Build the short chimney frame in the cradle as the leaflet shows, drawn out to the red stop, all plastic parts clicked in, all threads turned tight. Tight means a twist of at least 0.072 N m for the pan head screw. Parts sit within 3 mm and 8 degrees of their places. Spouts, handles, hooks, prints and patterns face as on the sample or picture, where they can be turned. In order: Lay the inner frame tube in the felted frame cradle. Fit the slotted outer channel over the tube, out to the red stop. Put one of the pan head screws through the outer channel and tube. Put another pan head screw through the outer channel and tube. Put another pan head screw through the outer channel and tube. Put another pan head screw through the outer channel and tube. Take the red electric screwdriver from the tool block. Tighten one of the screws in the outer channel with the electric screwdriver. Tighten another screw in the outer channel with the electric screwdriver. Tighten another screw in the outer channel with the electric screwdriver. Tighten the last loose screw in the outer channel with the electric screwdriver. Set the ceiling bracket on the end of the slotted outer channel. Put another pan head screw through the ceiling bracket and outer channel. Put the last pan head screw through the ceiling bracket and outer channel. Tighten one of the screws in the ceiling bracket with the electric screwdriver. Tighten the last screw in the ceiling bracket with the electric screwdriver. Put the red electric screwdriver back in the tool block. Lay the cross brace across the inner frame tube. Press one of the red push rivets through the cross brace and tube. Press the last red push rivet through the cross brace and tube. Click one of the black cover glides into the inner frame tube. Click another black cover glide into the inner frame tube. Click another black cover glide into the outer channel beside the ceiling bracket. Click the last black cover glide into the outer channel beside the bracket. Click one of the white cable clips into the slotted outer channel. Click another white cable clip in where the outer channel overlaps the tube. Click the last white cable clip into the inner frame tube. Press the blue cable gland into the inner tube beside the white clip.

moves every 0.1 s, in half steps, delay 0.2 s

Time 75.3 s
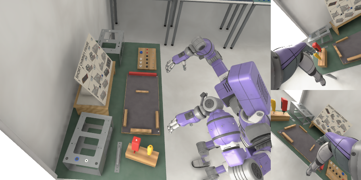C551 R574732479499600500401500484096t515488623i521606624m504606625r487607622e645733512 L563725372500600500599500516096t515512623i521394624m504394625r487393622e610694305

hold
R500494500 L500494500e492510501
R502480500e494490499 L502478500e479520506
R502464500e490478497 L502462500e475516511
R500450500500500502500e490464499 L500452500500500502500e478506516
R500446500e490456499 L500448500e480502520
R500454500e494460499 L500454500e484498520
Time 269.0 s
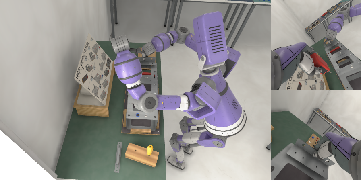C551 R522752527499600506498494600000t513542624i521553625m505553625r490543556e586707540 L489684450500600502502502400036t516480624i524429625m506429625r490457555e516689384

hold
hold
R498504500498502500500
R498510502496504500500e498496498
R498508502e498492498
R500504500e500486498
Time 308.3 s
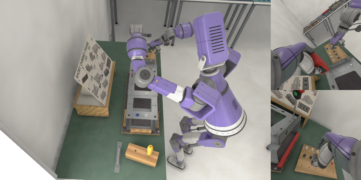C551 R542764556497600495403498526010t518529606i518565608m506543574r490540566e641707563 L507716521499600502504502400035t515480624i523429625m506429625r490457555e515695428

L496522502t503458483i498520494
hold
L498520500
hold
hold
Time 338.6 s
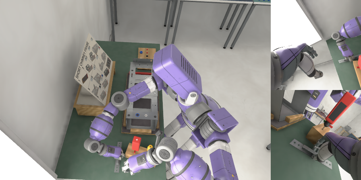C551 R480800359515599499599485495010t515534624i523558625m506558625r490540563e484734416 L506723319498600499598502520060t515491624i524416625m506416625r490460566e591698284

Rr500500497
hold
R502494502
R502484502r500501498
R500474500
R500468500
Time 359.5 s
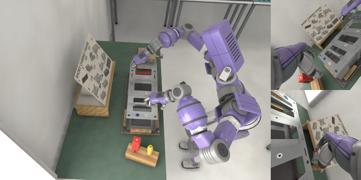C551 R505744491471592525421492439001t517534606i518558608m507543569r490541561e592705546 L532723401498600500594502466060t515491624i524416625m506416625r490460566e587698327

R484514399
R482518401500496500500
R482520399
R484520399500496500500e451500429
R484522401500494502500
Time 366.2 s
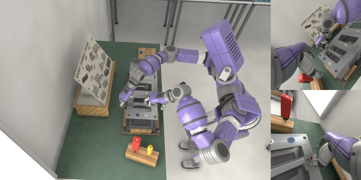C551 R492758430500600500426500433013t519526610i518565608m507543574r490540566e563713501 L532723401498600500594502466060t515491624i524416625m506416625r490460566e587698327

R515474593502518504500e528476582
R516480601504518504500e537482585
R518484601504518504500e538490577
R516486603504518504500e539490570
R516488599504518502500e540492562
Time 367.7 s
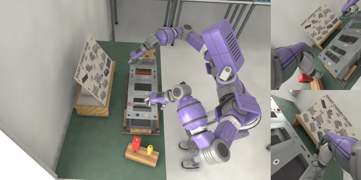C551 R506744510491599515405496469011t518528607i518565608m507543574r490540566e598707550 L532723401498600500594502466060t515491624i524416625m506416625r490460566e587698327

R522508600508504503500e551506527
R524518598508506503500
R526528596506508503500
R526534594506508503500
R525540592506510501500
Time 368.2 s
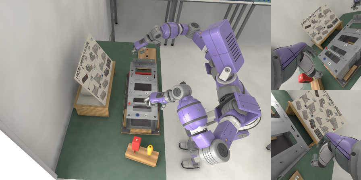C551 R513746537489597522404495473011t518528607i518565608m507543574r490540566e612709557 L532723401498600500594502466060t515491624i524416625m506416625r490460566e587698327

R525542590504510502500
R525548590504510502500
R525550588504510502500
R525552584504512502500
R527554584506512501500
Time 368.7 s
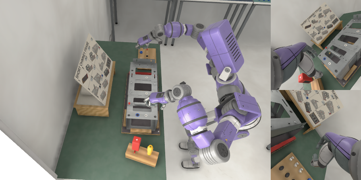C551 R520757563489596527402494481011t518528607i518565608m507543574r490540566e623713561 L532723401498600500594502466060t515491624i524416625m506416625r490460566e587698327

R526556582506512501500
R526556582504512502500
R524558582504512502500
R524558582504512502500
R524560580504512502500e488506499
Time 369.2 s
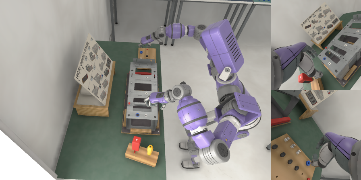C551 R527772586492594532400494492011t518528607i518565608m507543574r490540566e627716561 L532723401498600500594502466060t515491624i524416625m506416625r490460566e587698327

R524562578506510501500
R521560572506510501500
R521564564504510502500
R513552545502506502500
R507538527502504500500
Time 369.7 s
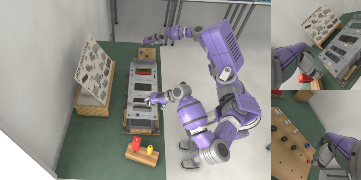C551 R533789607494593537400493502011t518528607i518565608m507543574r490540566e622720560 L532723401498600500594502466060t515491624i524416625m506416625r490460566e587698327

R503518512
hold
R500500500
hold
hold
hold
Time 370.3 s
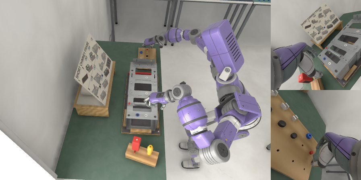C551 R535796612495592538400493505011t518528607i518565608m507543574r490540566e619723559 L532723401498600500594502466060t515491624i524416625m506416625r490460566e587698327

hold
R500500498
R498500498
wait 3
R500514500
R500528502
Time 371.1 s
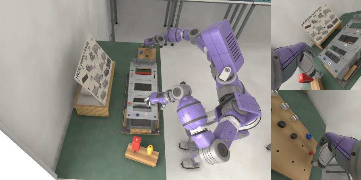C551 R535796612495593538400492505011t518528607i518565608m507543574r490540566e619723559 L532723401498600500594502466060t515491624i524416625m506416625r490460566e587698327

R500528502
R500520502
hold
hold
hold
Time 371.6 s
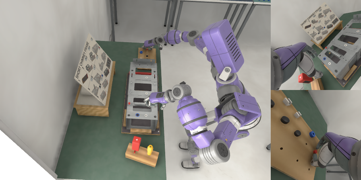C551 R534801612495593538400492505010t518529607i518565608m507543574r490540566e616726558 L532723401498600500594502466060t515491624i524416625m506416625r490460566e587698327

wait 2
Rt500504500i500495500
R500502500
Ri501495500
Rt500502500i501495500
Rt500502500i501495500
Rt500502500i500495500
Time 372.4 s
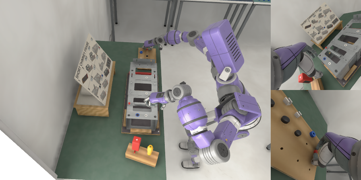C551 R535801612495593538400493505004t517532607i518560608m507543574r490540566e616726558 L532723401498600500594502466060t515491624i524416625m506416625r490460566e587698327

Rt500500499i500499499
Rt501502498i501497497m500500498r500500498
Ri501497497m500500497r500500497
Rt500503499i500496499m500500497
Rt500501500i500497500m500500497r500500497
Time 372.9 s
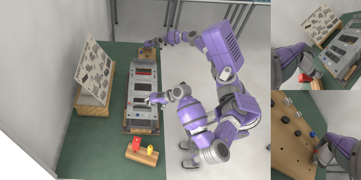C551 R534802612495593538400493505002t518533606i519557607m507543573r490540565e616727558 L532723401498600500594502466060t515491624i524416625m506416625r490460566e587698327

Rm500500497
Rr500501498
Rm500501498
hold
hold
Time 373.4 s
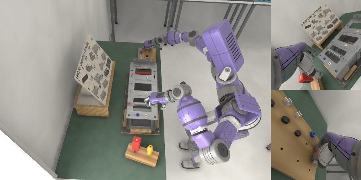C551 R534802612495593538400492505002t518533606i519557608m507544568r490541560e616727558 L532723401498600500594502466060t515491624i524416625m506416625r490460566e587698327

hold
hold
R502502502
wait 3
R500496500t500502499i501496498
R500488500r500500499
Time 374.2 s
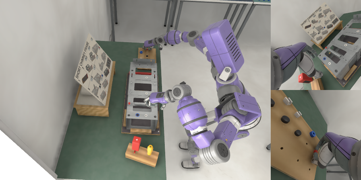C551 R535802612495593538400492505002t518534606i519557608m507544568r490541560e616727558 L532723401498600500594502466060t515491624i524416625m506416625r490460566e587698327

R500480498m500500499
R499472494t500501499i500497498
R500458476m500499500
R500444456m500500501
R500436438r500500501
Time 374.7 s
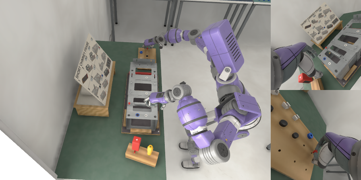C551 R535795610495592538400493505002t518533606i518557608m507544567r490541560e621722560 L532723401498600500594502466060t515491624i524416625m506416625r490460566e587698327

R500434424498502500500
R500434418t500502499
R499436414500502500500i501496498r500500499
R499438412m500500499
R499440410t500503499m500500498r500501498
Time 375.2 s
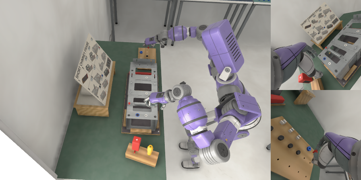C551 R535777590495592538401492506002t518533606i518557608m507544568r490541560e633716562 L532723401498600500594502466060t515491624i524416625m506416625r490460566e587698327

R499442408t500503498
R499444410m500500498r500501498
R499446410
R499448408
R497450408500496498500
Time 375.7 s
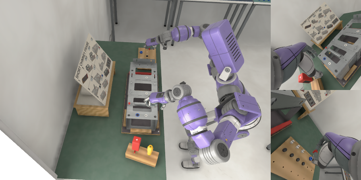C551 R535761564495592538401492506002t518534606i519557608m507544565r490542558e634714562 L532723401498600500594502466060t515491624i524416625m506416625r490460566e587698327

R496450406500494498500e465488495 Le502500500
R496452402498492498500t500502499e459486496
R496458402498490500500e455486494
R496464400500486500500e453486493
R494468398500480500500t499501500i500497499m500500501r500500501e448484487
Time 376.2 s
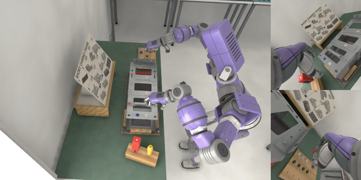C551 R534748538493593537400492501002t518534606i519557608m507544565r490542557e625711561 L532723401498600500594502466060t515491624i524416625m506416625r490460566e587698327

R493480396500474498500m500500502r500499502e448486485
R493490394500470498500t500501499e448488483
R495498394498472500500m500500502r500499502e448490481
R499504396498474500500e445492477
R503508393500474500500e441492472
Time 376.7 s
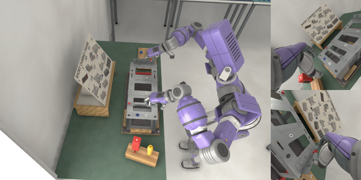C551 R532743510485592535403492478002t517533607i518557608m507544567r490541559e611707557 L532723401498600500594502466060t515491624i524416625m506416625r490460566e587698327

R505510393500476500500e438492468
R507512395498480500500e436496462
R508514397498482500500e433498455
R507514395500480500500e433496451
R510514397500480500500e434496440
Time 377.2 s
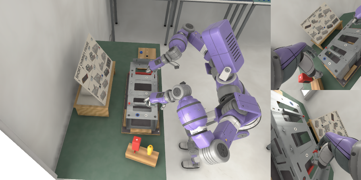C551 R533746480477592531410492457002t518533606i518557608m507544568r490541560e593706547 L532723401498600500594502466060t515491624i524416625m506416625r490460566e586699327

R512518396500482500500e435500438
R510520397498484500500e436506428
R509522395498482500500e442506425
R512524396500482500500e446510423
R510526402500484500500e454510424
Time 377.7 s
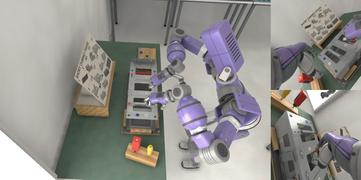C551 R536750448472592526420492441002t518533606i518557608m507544568r490541560e575706528 L532722401498600500594502466060t515491624i524416625m506416625r490460566e587698327

R511534412500486500500e462518427
R506528437498488502500
R504532463
R500516484
R501506494500498500500
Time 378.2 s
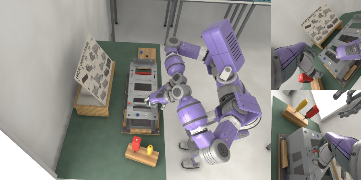C551 R538758431469592523426492434002t518533606i518557608m507544568r490541560e566710512 L532723401498600500594502466060t515491624i524416625m506416625r490460566e587698327

hold
R500500502
hold
hold
hold
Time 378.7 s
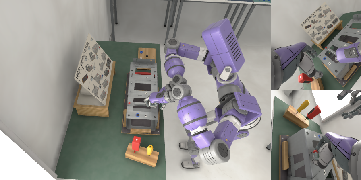C551 R538759430469592523426492433002t518533606i518557608m507544568r490541560e566711511 L532723401498600500594502466060t515491624i524416625m506416625r490460566e587698327

R500504500498500504500
R502510500497500510500
R500510500499500510500
R498508500
R498508500
R498508500
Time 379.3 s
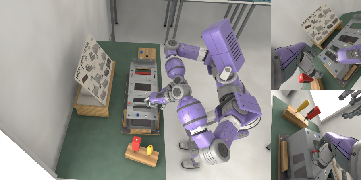C551 R538761430464591522427487433002t518533606i518557608m507544568r490541560e566713511 L532723401498600500594502466060t515491624i524416625m506416625r490460566e587698327

R500508500
R500508500
hold
hold
hold
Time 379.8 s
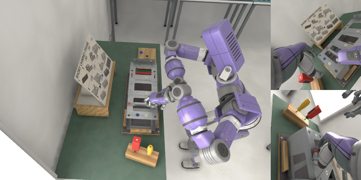C551 R537763430464591522427487433002t518534606i518557608m507544568r490541560e566714511 L532723401498600500594502466060t515491624i524416625m506416625r490460566e587698327

Ri501498499
Rt499500500i500499500
Rt500499500i500501500
Rt500498500i499502500
Rt500497500i499503499
Rt500497500
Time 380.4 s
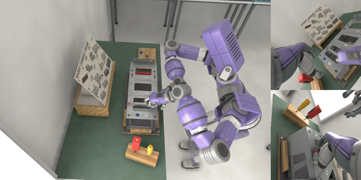C551 R537763430464591522427487433003t517533607i518558609m507544568r490541560e566714511 L532723401498600500594502466060t515491624i524416625m506416625r490460566e587698327

Rt500497500i499505500m500500501r500500501
Rt500499500m500500504r500499503
Ri500503500m500500505r500499504
Rr500499504
Rm499500503r500500503
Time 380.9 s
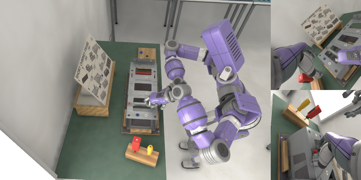C551 R537763430464591522427487433010t517529607i517564608m507544570r490541562e566714511 L532723401498600500594502466060t515491624i524416625m506416625r490460566e587698327

hold
hold
R500494500495500492500
R498488502490500485500
R496486502486498477500
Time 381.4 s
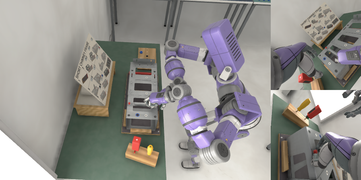C551 R537762430466592521427488433010t517529607i518565608m506544574r490540566e566714512 L532723401498600500594502466060t515491624i524416625m506416625r490460566e587698327

R494486501483498474500
R491490493483498472500e506496518
R489496487483498472500e503500510
R489496487483498474500e503506506
R491498491486500479500
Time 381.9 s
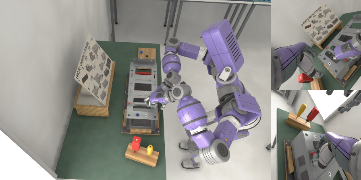C551 R536760428489599507426497433010t517529607i518565608m506544574r490540566e568714517 L532723401498600500594502466060t515491624i524416625m506416625r490460566e586699327

R495510494493500489500
R498514498498500496500
R500520500498500498500
R500520500
R500526500
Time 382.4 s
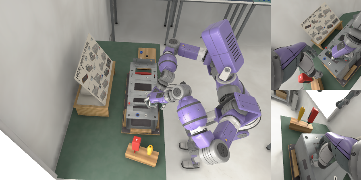C551 R536762427500600500426499433009t517530606i518565608m506544574r490540566e569716518 L532722401498600500594502466060t515491624i524416625m506416625r490460566e587699327

R498532500
R498530500
Rt501498505
hold
Rt501497506
Rt501497507
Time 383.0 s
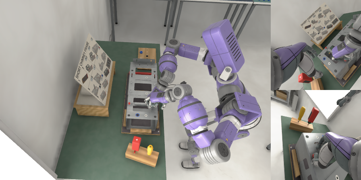C551 R536763427500600499426499433008t517531603i518565608m506544574r490540566e569717518 L533722401498600500594502466060t515491624i524416625m506416625r490460566e587699327

R496528498t501496507
R496524498t501492507i499503500
R496496500502500500500t501492507
R497468506t501491507
R497452530e513468525
R500454560502498504500t500500498
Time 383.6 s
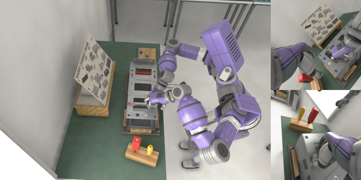C551 R535760427500600500426501433016t518524610i517568608m506544574r490540566e568715518 L532723401498600500594502466060t515491624i524416625m506416625r490460566e587699327

R499466585503498506500t499503496
R496478599503498506500t499504496
R497486605505498506500
R497490609505498506500e568494574
R497492607504498504500e569494565
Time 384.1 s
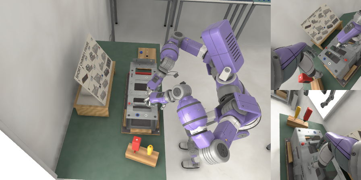C551 R535751450495600503427498432015t517526607i517568608m506544574r490540566e581711536 L532723401498600500594502466060t515491624i524416625m506416625r490460566e587699327

R497492607504498504500e573500561
R497492607505498506500e572502551
R497490605505500506500e573500547
R497486607505502506500
R497484609505502506500
